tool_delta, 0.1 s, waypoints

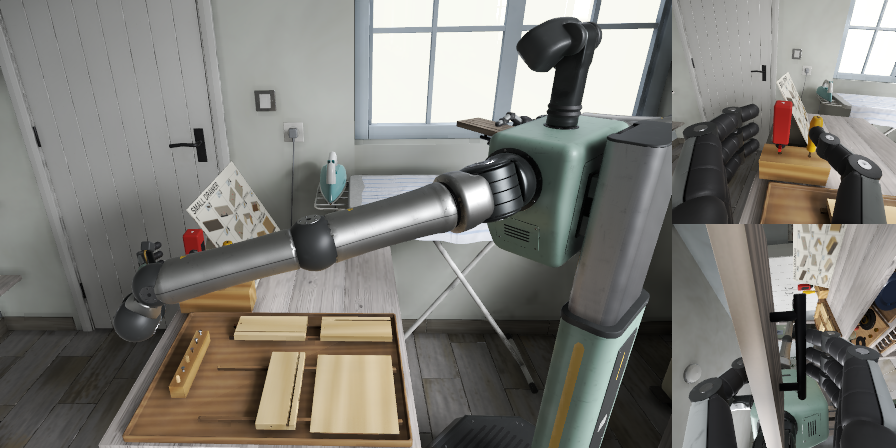R 510 365 1433, -88 1 -47, 1 100 0, 47, tips 0 -34 144, 23 31 146, 0 31 146, -23 31 147. L -367 486 890, -4 0 100, 100 1 4, 58, tips 0 39 145, 23 -37 147, 0 -37 147, -23 -37 147. Base. Camera 725, -1 42 91, 100 2 0

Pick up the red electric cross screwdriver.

R501500500500500501485t500536486i500479494m500479494r500479495 L500500501500500500501t500500500i500500500m500500500r500500500 B480532446
